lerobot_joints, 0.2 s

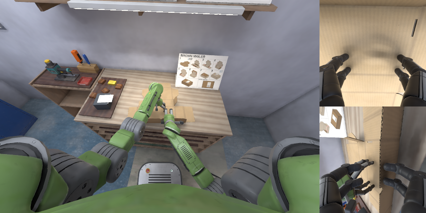R joints -33 -41 47 91 -9 -68 -122, 459 -53 79, 75 0 -67, -67 0 -75, 44, tips 19 -30 130, 18 30 130, -18 31 130, -18 -30 130. L joints -19 23 28 39 35 -110 -35, 557 31 15, 1 0 -100, -1 100 0, 112, tips 19 64 146, 18 -64 146, -18 -63 146, -18 64 145. Torso joints 738. Base. Head 0 57. Camera 71 10 777, 56 0 -83, 0 -100 1
{"right_j1.pos": -33.0, "right_j2.pos": -41.0, "right_j3.pos": 47.3, "right_j4.pos": 91.0, "right_j5.pos": -8.8, "right_j6.pos": -68.4, "right_j7.pos": -121.9, "right_grip.pos": 35, "right_thumb_x.pos": 18.5, "right_thumb_y.pos": -30.2, "right_thumb_z.pos": 130.4, "right_index_x.pos": 18.4, "right_index_y.pos": 30.0, "right_index_z.pos": 129.9, "right_middle_x.pos": -18.4, "right_middle_y.pos": 30.7, "right_middle_z.pos": 129.9, "right_ring_x.pos": -18.4, "right_ring_y.pos": -29.9, "right_ring_z.pos": 130.4, "left_j1.pos": -19.2, "left_j2.pos": 22.8, "left_j3.pos": 27.7, "left_j4.pos": 39.3, "left_j5.pos": 35.5, "left_j6.pos": -109.8, "left_j7.pos": -34.7, "left_grip.pos": 89, "left_thumb_x.pos": 19.3, "left_thumb_y.pos": 64.2, "left_thumb_z.pos": 145.6, "left_index_x.pos": 18.4, "left_index_y.pos": -63.6, "left_index_z.pos": 145.6, "left_middle_x.pos": -18.4, "left_middle_y.pos": -63.1, "left_middle_z.pos": 146.0, "left_ring_x.pos": -18.4, "left_ring_y.pos": 64.5, "left_ring_z.pos": 145.4, "t1.pos": 738.1, "forward.pos": 0.0, "left.pos": 0.0, "turn_left.pos": 0.0, "pan.pos": 0.1, "tilt.pos": 57.0}

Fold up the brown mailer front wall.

{"right_j1.pos": -23.2, "right_j2.pos": -33.3, "right_j3.pos": 51.2, "right_j4.pos": 82.3, "right_j5.pos": 6.6, "right_j6.pos": -77.1, "right_j7.pos": -133.1, "right_grip.pos": 32, "right_thumb_x.pos": 18.5, "right_thumb_y.pos": -30.2, "right_thumb_z.pos": 130.4, "right_index_x.pos": 18.4, "right_index_y.pos": 26.7, "right_index_z.pos": 129.6, "right_middle_x.pos": -18.4, "right_middle_y.pos": 26.9, "right_middle_z.pos": 129.6, "right_ring_x.pos": -18.4, "right_ring_y.pos": -30.2, "right_ring_z.pos": 130.1, "left_j1.pos": -19.1, "left_j2.pos": 23.8, "left_j3.pos": 24.6, "left_j4.pos": 38.2, "left_j5.pos": 33.8, "left_j6.pos": -106.3, "left_j7.pos": -37.0, "left_grip.pos": 85, "left_thumb_x.pos": 18.2, "left_thumb_y.pos": 61.7, "left_thumb_z.pos": 146.7, "left_index_x.pos": 18.4, "left_index_y.pos": -62.0, "left_index_z.pos": 146.5, "left_middle_x.pos": -18.4, "left_middle_y.pos": -61.7, "left_middle_z.pos": 146.9, "left_ring_x.pos": -18.4, "left_ring_y.pos": 61.0, "left_ring_z.pos": 146.4, "t1.pos": 736.7, "forward.pos": -0.2, "left.pos": 0.0, "turn_left.pos": 0.0, "pan.pos": 0.1, "tilt.pos": 56.9}
